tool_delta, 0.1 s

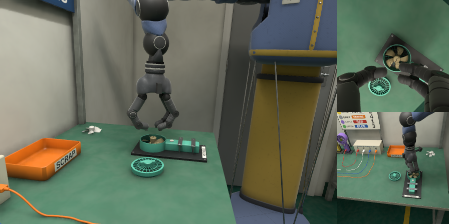R -41 222 650, -1 100 0, 92 1 39, 24, tips 0 -24 159, 15 22 160, -15 23 160. Base. Camera 304, 1 25 97, 100 -5 0

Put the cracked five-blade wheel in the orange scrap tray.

R516507503500500522501t500500500i500500500m500500500 B500500500
